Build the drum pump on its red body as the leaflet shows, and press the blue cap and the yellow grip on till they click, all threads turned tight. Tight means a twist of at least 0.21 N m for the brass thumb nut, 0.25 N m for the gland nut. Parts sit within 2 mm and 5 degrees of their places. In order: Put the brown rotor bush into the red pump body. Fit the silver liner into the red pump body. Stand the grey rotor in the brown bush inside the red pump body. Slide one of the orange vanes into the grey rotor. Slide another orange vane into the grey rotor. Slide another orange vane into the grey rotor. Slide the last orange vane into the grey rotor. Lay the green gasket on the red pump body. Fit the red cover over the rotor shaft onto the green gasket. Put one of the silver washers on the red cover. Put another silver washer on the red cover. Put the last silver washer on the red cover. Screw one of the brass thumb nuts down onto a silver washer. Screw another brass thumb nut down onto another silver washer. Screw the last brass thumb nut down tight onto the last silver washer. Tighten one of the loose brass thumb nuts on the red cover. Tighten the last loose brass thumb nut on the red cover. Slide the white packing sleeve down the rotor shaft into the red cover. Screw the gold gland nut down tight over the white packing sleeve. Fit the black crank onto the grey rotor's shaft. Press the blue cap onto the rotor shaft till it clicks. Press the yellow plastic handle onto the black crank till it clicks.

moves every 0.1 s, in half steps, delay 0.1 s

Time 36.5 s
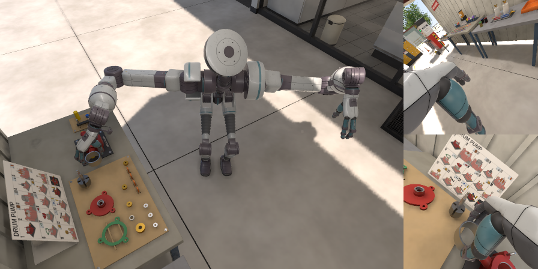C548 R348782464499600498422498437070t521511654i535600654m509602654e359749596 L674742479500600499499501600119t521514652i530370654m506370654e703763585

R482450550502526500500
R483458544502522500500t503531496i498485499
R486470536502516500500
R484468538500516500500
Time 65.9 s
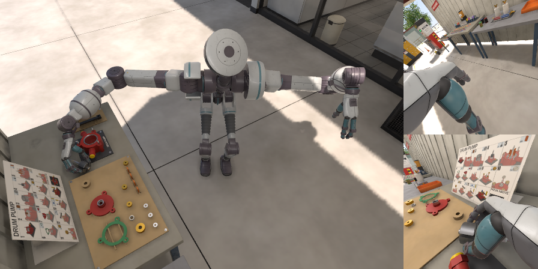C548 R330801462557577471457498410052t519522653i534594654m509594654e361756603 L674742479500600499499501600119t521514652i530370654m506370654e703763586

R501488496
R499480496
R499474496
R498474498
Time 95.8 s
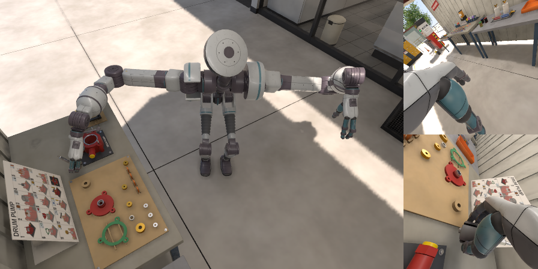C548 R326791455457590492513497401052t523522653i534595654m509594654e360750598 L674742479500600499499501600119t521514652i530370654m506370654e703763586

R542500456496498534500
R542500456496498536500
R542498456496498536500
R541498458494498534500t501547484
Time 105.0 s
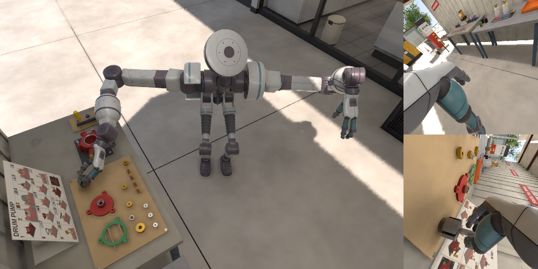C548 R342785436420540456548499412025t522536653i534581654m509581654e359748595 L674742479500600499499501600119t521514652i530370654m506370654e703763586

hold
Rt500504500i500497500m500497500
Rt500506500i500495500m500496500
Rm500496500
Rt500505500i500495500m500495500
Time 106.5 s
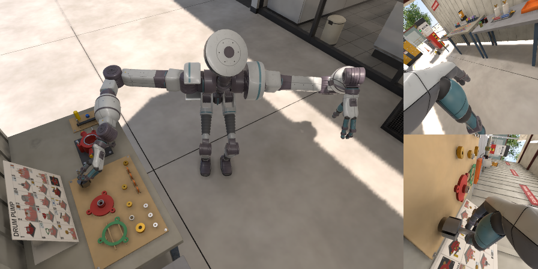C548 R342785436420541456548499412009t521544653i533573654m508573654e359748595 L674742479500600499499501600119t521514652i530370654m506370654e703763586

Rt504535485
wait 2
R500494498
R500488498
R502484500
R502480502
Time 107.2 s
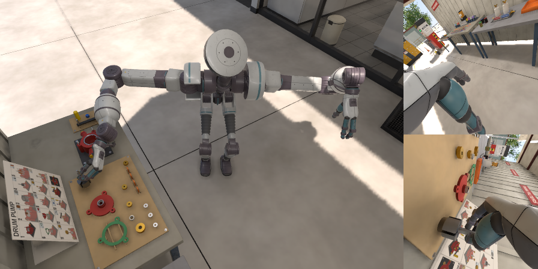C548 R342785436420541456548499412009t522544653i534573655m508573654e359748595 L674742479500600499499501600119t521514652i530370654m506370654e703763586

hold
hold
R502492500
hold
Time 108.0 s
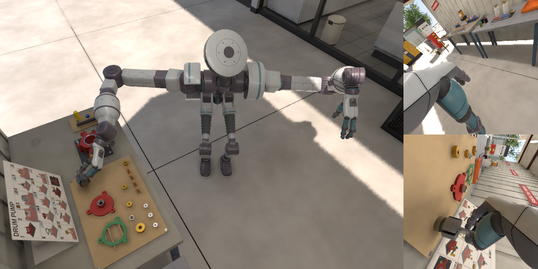C548 R342782436420541456548499412009t522545653i534573655m508573654e359748595 L674742479500600499499501600119t521514652i530370654m506370654e703763586

R499468540498520500500
R498468548498522502500e503510521
R497470554500524502500
R497470554500526500500t502534485
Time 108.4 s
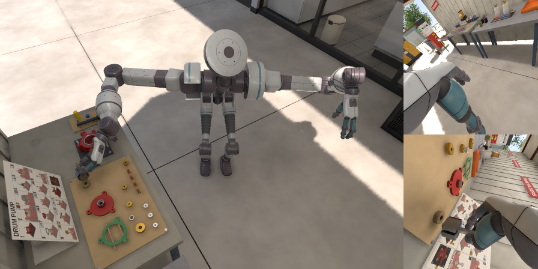C548 R341776444415540466537499407008t522545653i534573655m508573654e360749599 L674742479500600499499501600119t521514652i530370654m506370654e703763586

R497474552500526500500
R497472552500526500500
R497474554500526500500
R497476556500526502500
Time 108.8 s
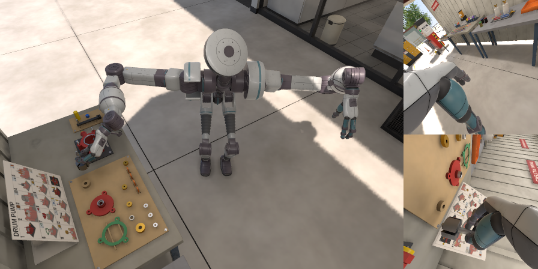C548 R339771456410541482519498402008t522545653i534573655m508573654e360749603 L674742479500600499499501600119t521514652i530370654m506370654e703763586

R494480558500526502500e503508509
R494484558500526500500e504506511
R494488558500526500500e503502509
R495492556500526500500
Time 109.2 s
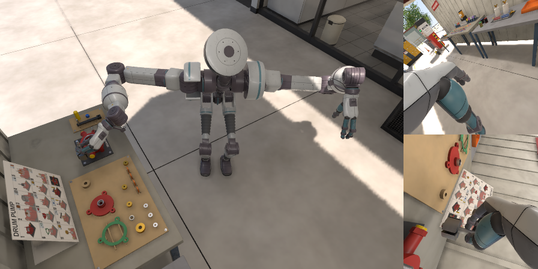C548 R338767469409541499500498400008t522545653i534573655m508573654e361749607 L674742479500600499499501600119t521514652i530370654m506370654e703763586

R495488556498526502500
R494502560500528500500
R494496558500526500500
R495496556502526502500
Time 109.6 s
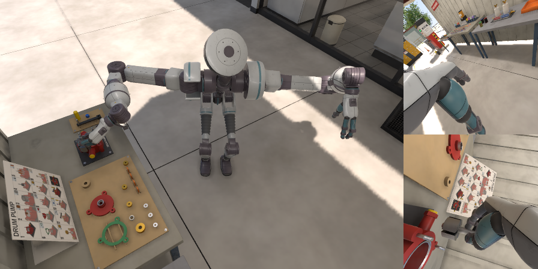C548 R336767482410541517480497402008t522545653i534573655m508574654e362749610 L674742479500600499499501600119t521514652i530370654m506370654e703763586

R495498556500526502500t501533485i496480492e502502511
R494498552500524500500e502504511
R495496544500520500500e501508504
R497492532500514502500e501500506
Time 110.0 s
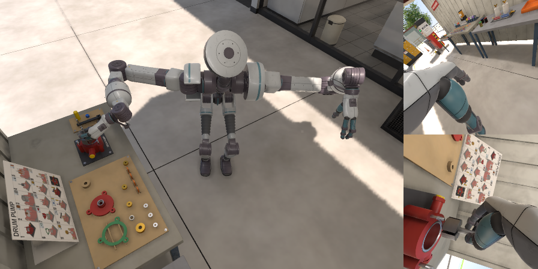C548 R335767495415541533463497407008t522545653i534573655m508574654e363749613 L674743479500600499499501600119t521514652i530370654m506370654e703764585

R498496522500510500500e500498500
R502500511502506500500
hold
hold
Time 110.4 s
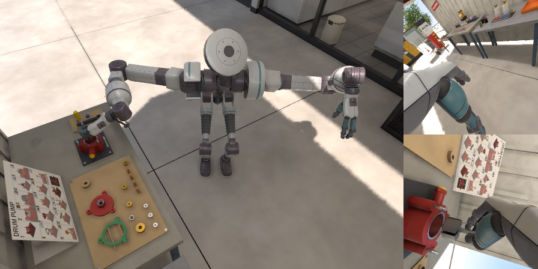C548 R334767501418541539456497410008t522545653i533573655m508573654e363750614 L674742479500600499499501600119t521514652i530370654m506370654e703762586

hold
hold
hold
R502494502
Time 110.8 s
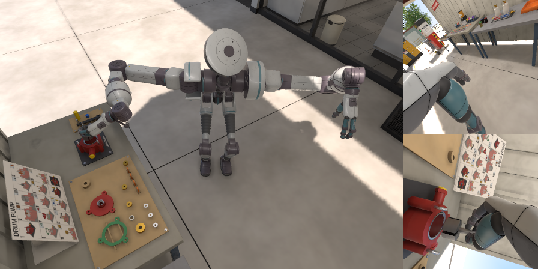C548 R334767501418540540456497410008t522545653i533573655m508574654e363750613 L674742479500600499499501600119t521514652i530370654m506370654e703762586

hold
hold
hold
R504500501500500498500
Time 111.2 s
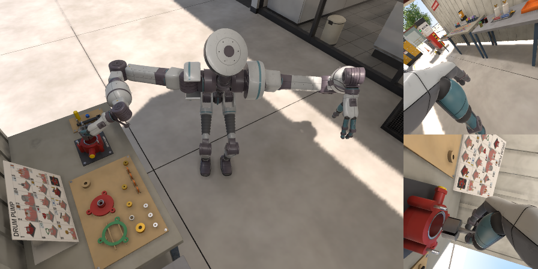C548 R334767501418540540456497410008t522545653i533573655m508574654e363750613 L674742479500600499499501600119t521514652i530370654m506370654e703762586

R504506501499498496500
R504510501
R504510503498498498500
R504510501499496496500t500533486
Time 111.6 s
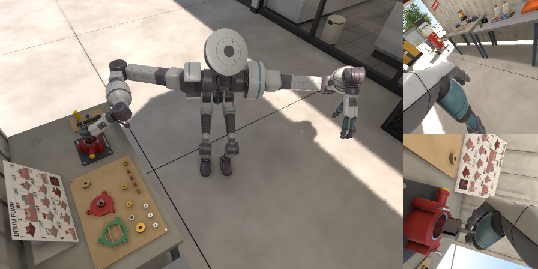C548 R334769501418543539456497410008t522545653i533573655m508574654e363750614 L674742479500600499499501600119t521514652i530370654m506370654e703762586

R502508500
R502502502500498498500
R502498502
hold
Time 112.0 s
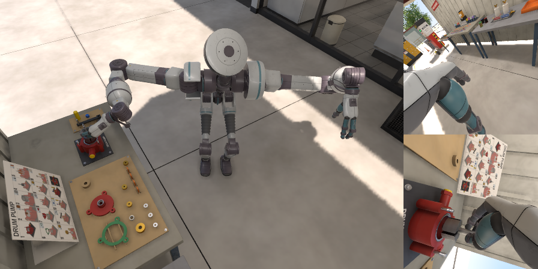C548 R334771501418545537458498409008t521544653i533573655m508574654e364750616 L674742479500600499499501600119t521514652i530370654m506370654e703762586

hold
R502496498
R502498498498502498500
R504500499
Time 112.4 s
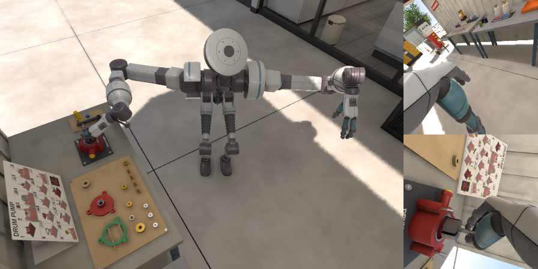C548 R334772501419545537458498409008t521544653i533573655m508573654e364750616 L674742479500600499499501600119t521514652i530370654m506370654e703762586

R504502501
R504504501
R502504500
R502506500
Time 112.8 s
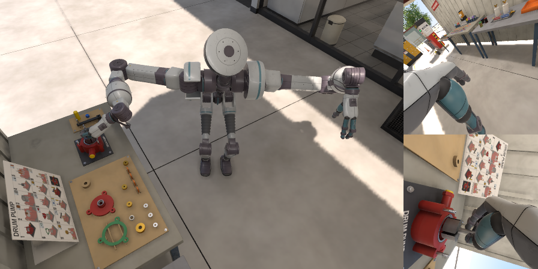C548 R335773501419546537457498410008t521544653i533573655m508574654e364750616 L674742479500600499499501600119t521514652i530370654m506370654e703762586

R502506500
R502506500
R502506500
R504506501
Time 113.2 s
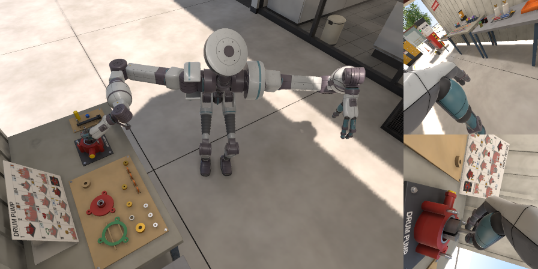C548 R335776501419546537457498410008t521544653i533573655m508574654e364750616 L674742479500600499499501600119t521514652i530370654m506370654e703762586

R504506501
R502506500e500506502
R502506500
R502506500
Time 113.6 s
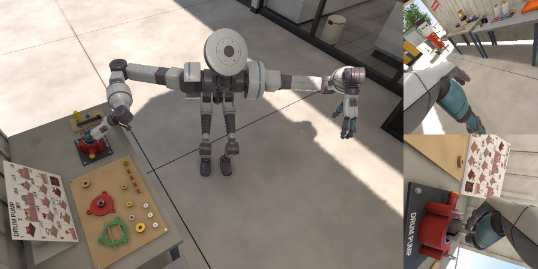C548 R335778501419546537457498410008t521544653i533573655m508573654e364750616 L674742479500600499499501600119t521514652i530370654m506370654e703762586

R502506500
R502506500
R504506501
R504506501
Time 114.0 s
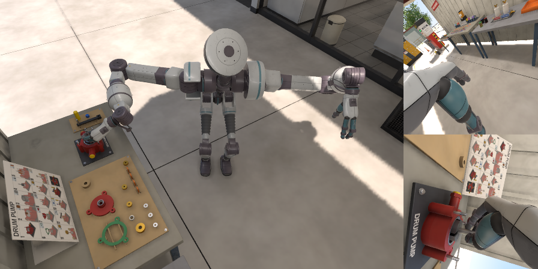C548 R335780501419546537457498410008t521544653i533573655m508573654e364750616 L674742479500600499499501600119t521514652i530370654m506370654e703762586

R502508500
R502506500
R502506500
hold
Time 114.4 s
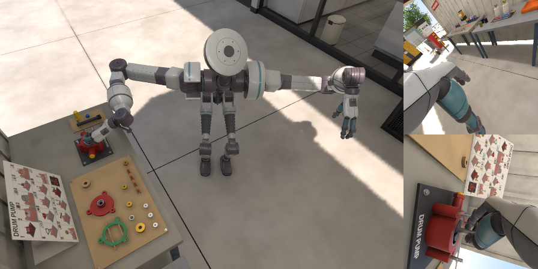C548 R335783501419546537457498410008t521544653i533573655m508573654e364750616 L674742479500600499499501600119t521514652i530370654m506370654e703762586

R502498500
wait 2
R502500502t499517494i499490496m500491496
Rt501500500i500499500m500499500
Rt500499500i500501500m500501500
hold
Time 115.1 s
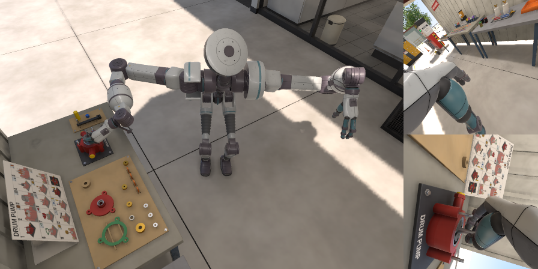C548 R335783501419546537457498410010t521544653i534573655m508574654e364749616 L674742479500600499499501600119t521514652i530370654m506370654e703762586

Rt500500499i499501499m500500499
Rt500499500m500500499
Rt500495500i500504500m500504500
R502498498t500491500i500508500m500509500
R511488496t500489500i500512500m500513500
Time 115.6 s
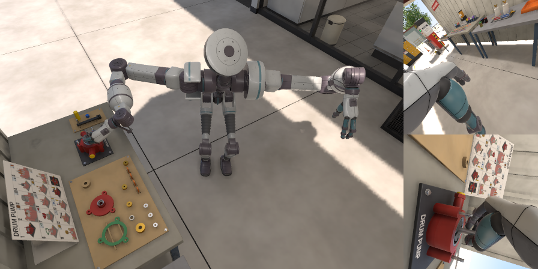C548 R335783501419546537457498410017t521540653i533577655m508578654e364749616 L674742479500600499499501600119t521514652i530370654m506370654e703762586

R517478493498500498500t500491500i500508500m501508500
R520472491497502495500m501503500
R520470491493504491500i501500500m501499500e496514485
R518472491489506482500
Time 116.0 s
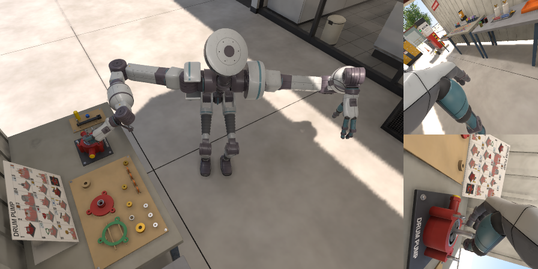C548 R339779500421549537457498410037t521530653i533587655m509588654e363749614 L674742479500600499499501600119t521514652i530370654m506370654e703762586

R513476492484508475500i500499500m500499500
R509478493480508472500
R509480495481508470500
R511478496481508470500
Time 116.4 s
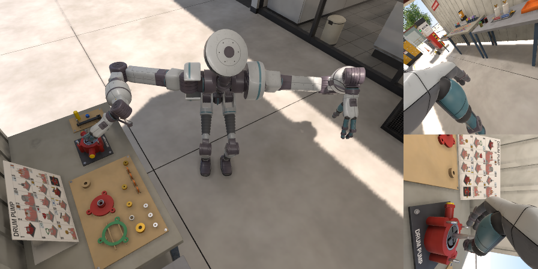C548 R342774498434567533451495413036t521530653i533586655m509587654e363753613 L674742479500600499499501600119t521514652i530370654m506370654e703763586

R511478494483508471500
R509480493483510471500
R509482493481510470500e501520494
R509482493480508472500
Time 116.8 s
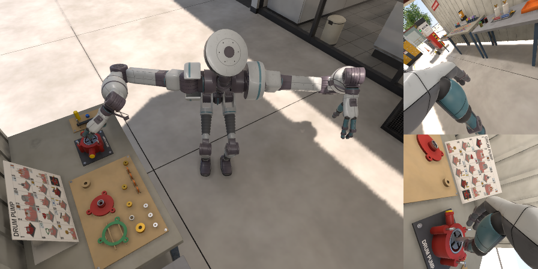C548 R345770496453584527444495417036t521530653i533586655m509586654e363755612 L674742479500600499499501600119t521514652i530370654m506370654e703763586

R509482493480508472500
R509484493481508470500
R510484491481508470500
R510486491483508471500
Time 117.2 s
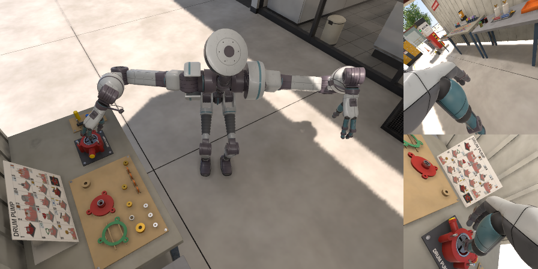C548 R349767494474595516438496422036t521530653i533586655m509586654e363759612 L674742479500600499499501600119t521514652i530370654m506370654e703763586

R510486491481508470500e503496509
R509486493480510472500
R509488495484508475500
R505492497490504484500
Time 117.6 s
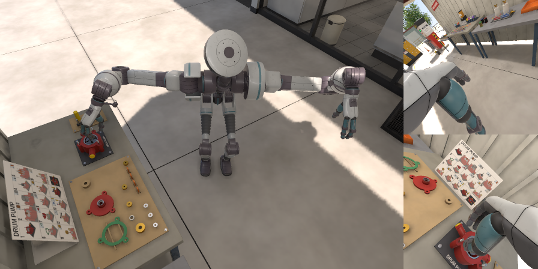C548 R352764492495600503432499426036t521529653i533586655m509586654e364759614 L674742479500600499499501600119t521514652i530370654m506370654e703763586

hold
hold
hold
hold
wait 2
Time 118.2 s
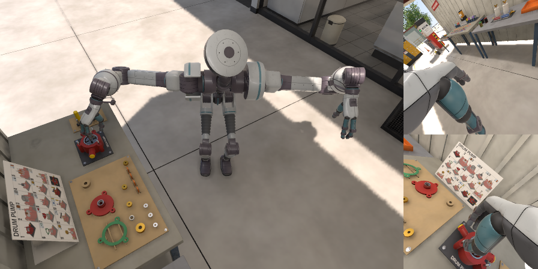C548 R352764492500600500432500427036t521529653i533586655m509586654e364760615 L674742479500600499499501600119t521514652i530370654m506370654e703763586

R498502498
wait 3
Rt500499501i500503501m500499500
Rt500490502i498513502m499491495
Rt500475502i496528502m498474473
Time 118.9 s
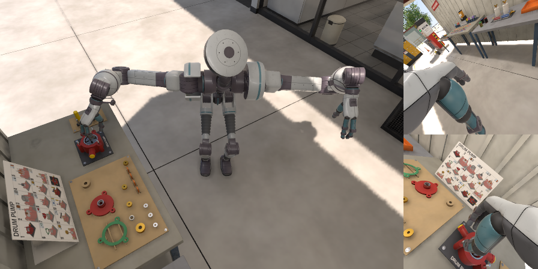C548 R352764491500600500432500427037t521529653i533586655m509586654e364760614 L674742479500600499499501600119t521514652i530370654m506370654e703763586

Rt500465500i493536499m499472455
Rt501466497i491530496m499482451
Rt500479496i492517495m501494469
Rm501497487
